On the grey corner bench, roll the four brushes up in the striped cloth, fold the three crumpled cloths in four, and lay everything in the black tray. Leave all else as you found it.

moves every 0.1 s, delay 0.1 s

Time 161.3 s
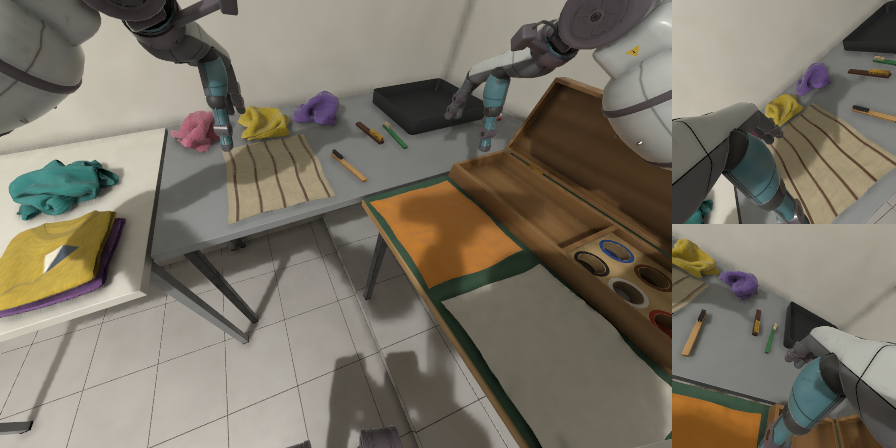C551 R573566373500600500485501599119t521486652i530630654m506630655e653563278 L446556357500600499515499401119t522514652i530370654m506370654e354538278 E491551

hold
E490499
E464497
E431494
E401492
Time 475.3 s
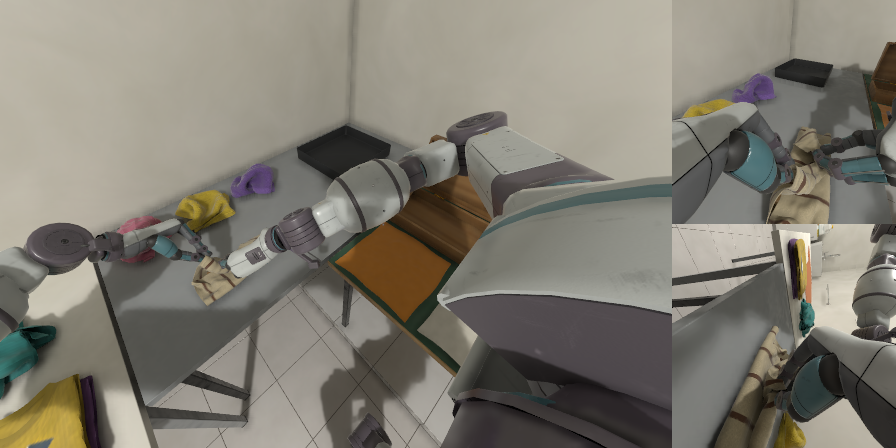C548 R431636338448564556426500432013t521542653i530576655m506574655e578566368 L406630336557582495491500400000t521452653i530438655m507442653e355563203 E455548

Rt500497500i500501500
Rt500501500
hold
hold
hold
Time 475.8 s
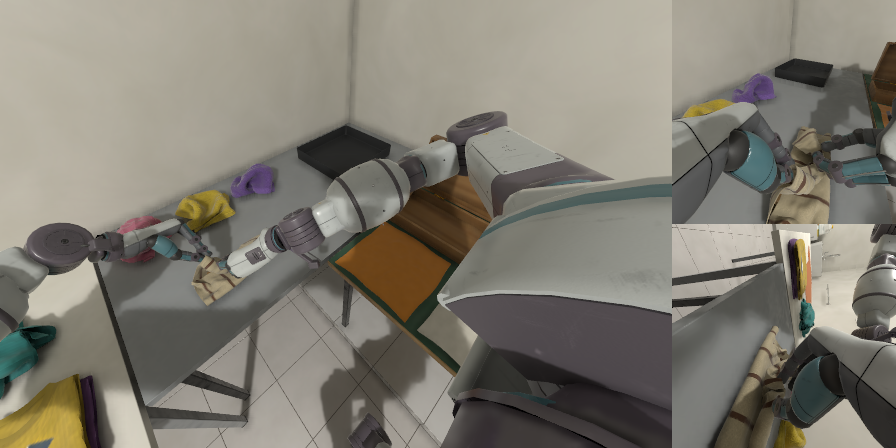C548 R431636338448564556426500432022t521537653i530579655m506579654e578566368 L406630336557582495491500400000t521452653i530438655m507442653e355563203 E455548

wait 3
R503496497499500499500t500496500i500504500m500504500 L500498498500502503500
R507491495498500498500t500494500i500506500m500506500 L500496496501503507500
R510485494497500497500e505481503 L501493494502505510500
R511483495496500496500 L501493492502506512500
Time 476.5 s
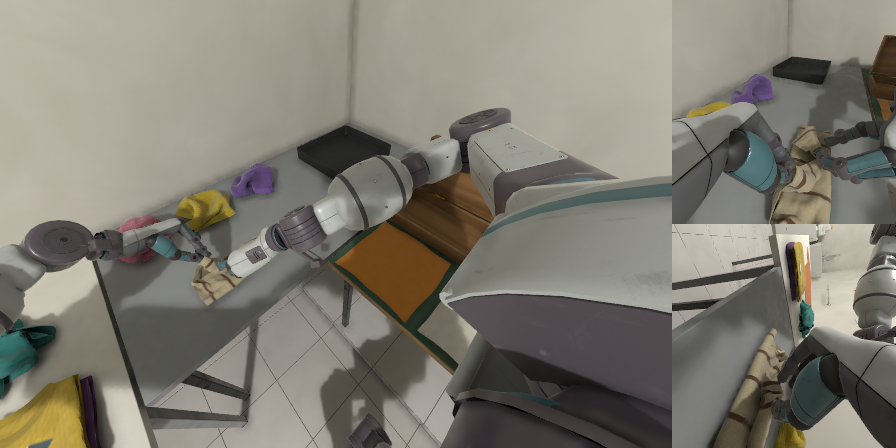C548 R433634337449566555427500432031t521532653i530584655m506584654e579564368 L406629335551586494488500401000t521452653i530438655m507442653e355561203 E455548

R509483500494503495500 L500494492501506511500
R506486506491506493500 L499495494501505509500
R504487512489508492500 L499498494501504508500
R504486517489509492500 L498497494502504507500e498487498
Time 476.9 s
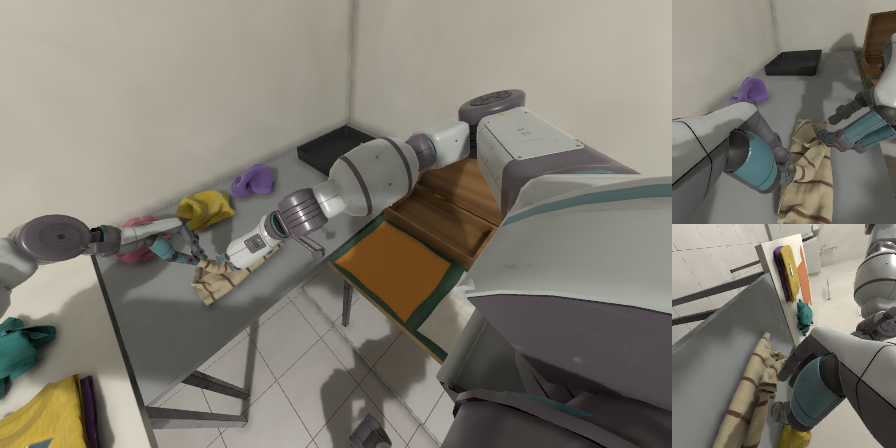C548 R437627338458575550423499436034t521531653i530585655m506585654e580556369 L405627332537592493480500402000t521452653i530438655m507442653e353554203 E455548

R506487519489509492500 L499498494501504506500
R507488521489509493500 L500497495501504506500
R507490522489509493500 L501498496501504507500
R506492523489509492500 L500498496502503507500
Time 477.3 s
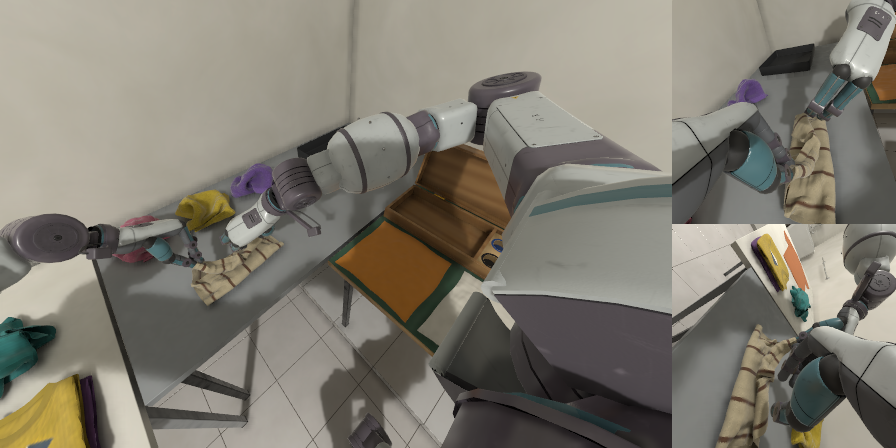C548 R441622347474588540414498449034t521531653i530585655m506585654e582546370 L404626329527596493474500404000t521452653i530438655m507442653e353549202 E455548

R504494521489509493500e498487501 L500499496502503506500
R502496520489510494500e497490501 L500500496501504506500
R501498519490512496500e499496500 L501500496501504506500
R501499520491513497500e500498500 L502499497502503505500
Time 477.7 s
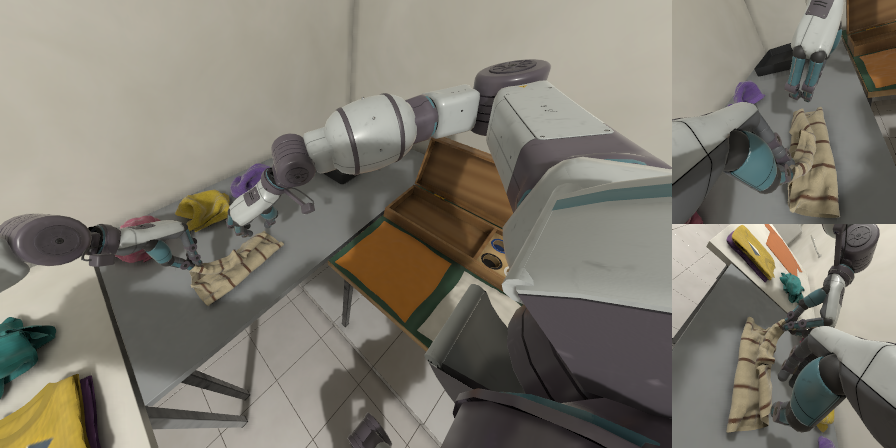C548 R442621354486594530408499460034t521531653i530585655m506585654e581543370 L404626328519598494470500405000t521452653i530438655m507442653e352547201 E455548

R501501520491513498500 L502500497502502505500
R499501520491513498500 L501500496502502505500
R497500521492513499500 L500499497502503505500
R497501521492513499500 L501501496501503505500
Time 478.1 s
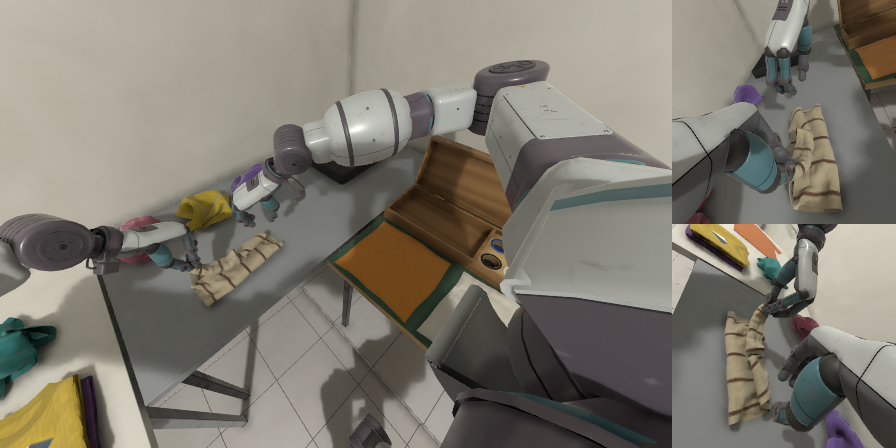C548 R442621363495598517402498481034t521531653i530585655m506585654e581543370 L404627326510599497465501406000t521452653i530438655m507442653e352544200 E455548

R496502522491514499500 L501501497501503505500
R495503522491513498500 L502500497502503505500
R495504520493511498500 L502501498502502504500
R496503516494510499500 L501501498501502504500
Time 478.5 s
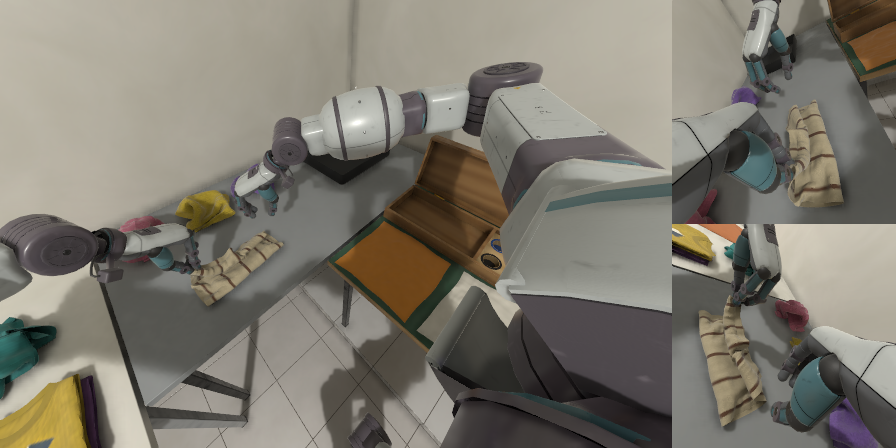C548 R441623372499600505400499500034t521531653i530585655m506585654e578544371 L404627325503600499462500408000t521452653i530438655m507442653e352543200 E455548

R496503512496508500500 L501501499501502503500
R497502509497505500500e497498501 L501500499501501502500
hold
R499499502500501500500
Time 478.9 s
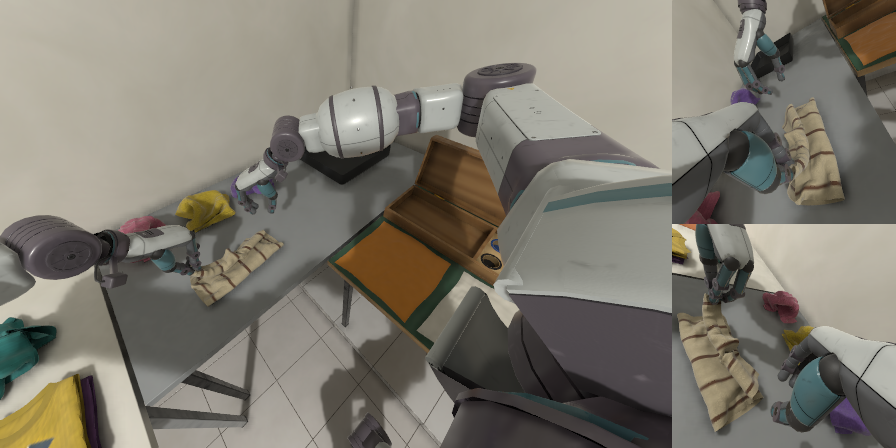C548 R439624375500600500400500508034t521531653i530585655m506585654e577544371 L404627325500600500460500408000t521452653i530438655m507442653e352543200 E455548

hold
hold
R498501499500497500500t500498500i500502500m500502500
R495501497500493500500
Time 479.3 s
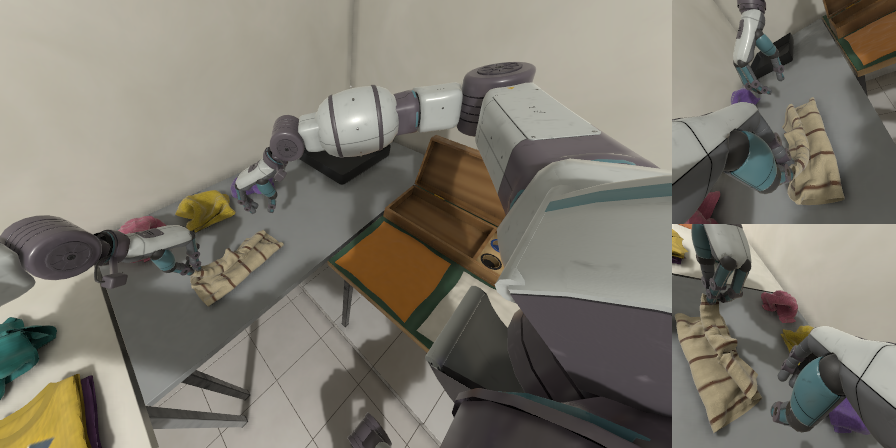C548 R439624376500600500400500507035t521530653i530586655m506586654e576544372 L404627325500600500461500408000t521452653i530438655m507442653e352543200 E455548

R491503495500489500500
R488504494500487500500
R487506494500485500500
R488508494500485500500
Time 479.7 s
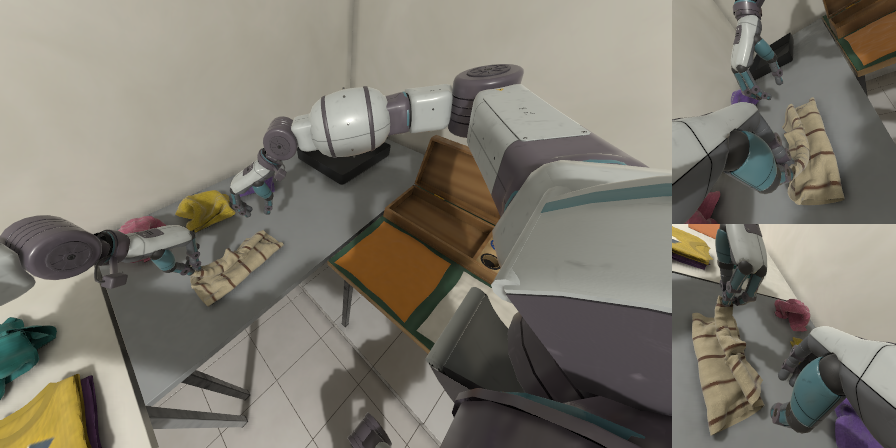C548 R435625374500600500400500492037t521529653i530587655m506587654e572545372 L404627325500600500461500408000t521452653i530438655m507442653e352543200 E455548

R489510493500485500500e480504504
R489510493500485500500e482506503
R488510494500485500500e479508503
R488511494500485500500
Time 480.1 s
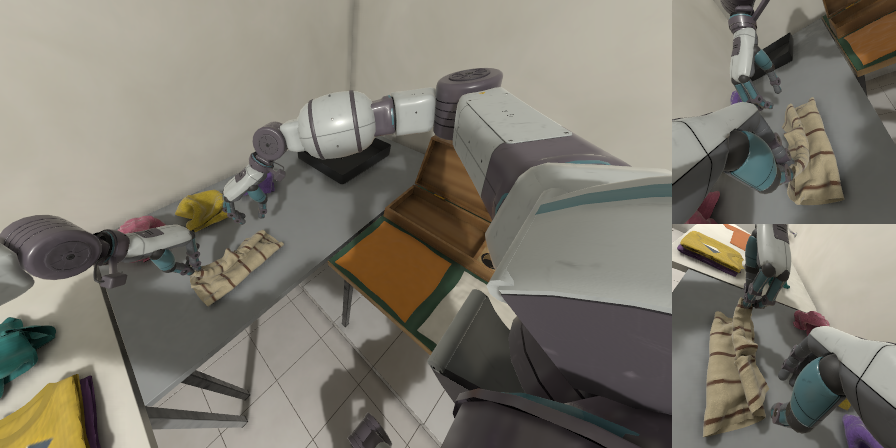C548 R430629370500600500406500467037t521529653i530587655m506587654e563548374 L404627325500600500461500408000t521452653i530438655m507442653e352543200 E455548

R489513493500485500500
R489512493500485500500
R488514493500485500500
R488517492500485500500
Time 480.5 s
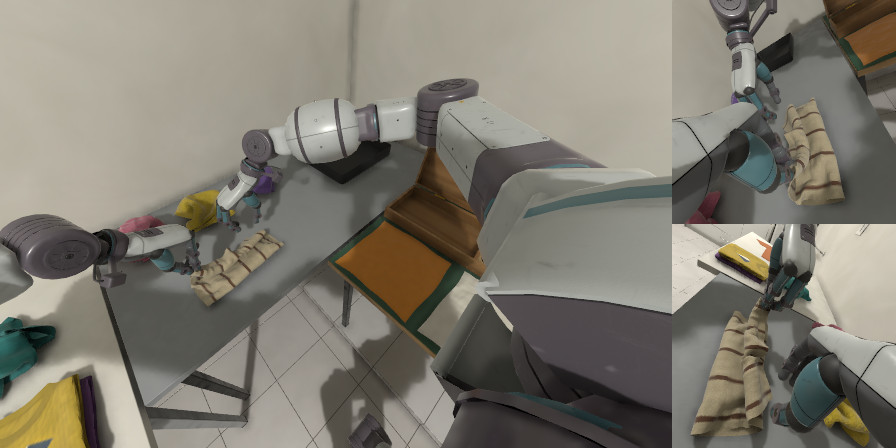C548 R426633368500600500414500449037t521529653i530587655m506587654e556552374 L405627325500600500461500408000t521452653i530438655m507442653e352543199 E455548

R490520493500486500500
R492521494500487500500
R496519496500492500500e485509499
R500517497
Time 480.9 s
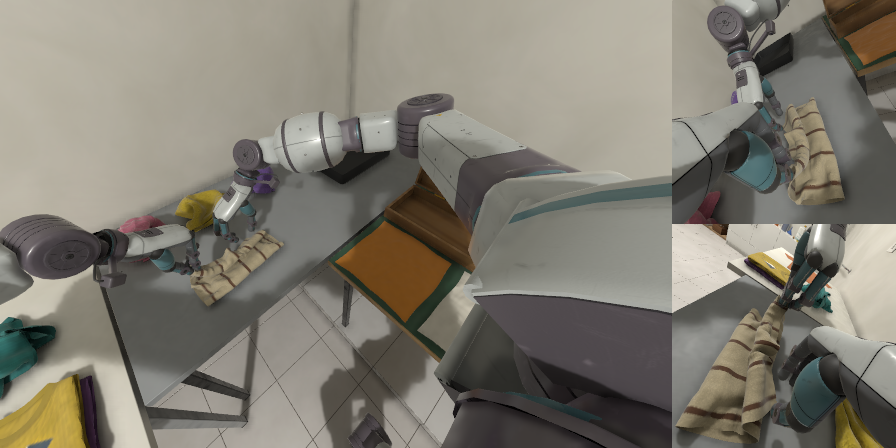C548 R422642365499600500426500433037t521529653i530587655m506587654e547558374 L405627325500600500461500408000t521452653i530438655m507442653e352543199 E455548

R502513498
R502510498500500500500
R501505499
hold
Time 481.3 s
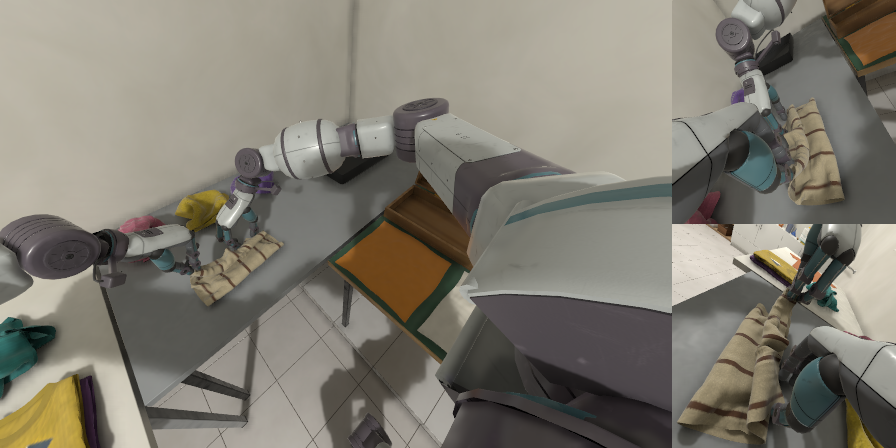C548 R422647364500600500427500432037t521529653i530587655m506587654e545561374 L405627325500600500460500408000t521452653i530438655m507442653e352543200 E455548

R500500500
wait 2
R500501500
R500502500
R500502500
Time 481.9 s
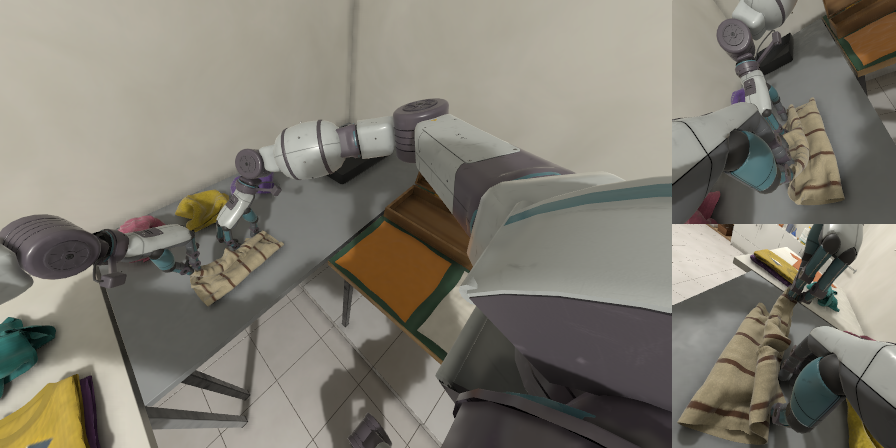C548 R422647364500600500426500432037t521529653i530587655m506587654e545561373 L405627325500600500461500408000t521452653i530438655m507442653e352543199 E455548

R500502500
R500502500
R500503500
R500503500
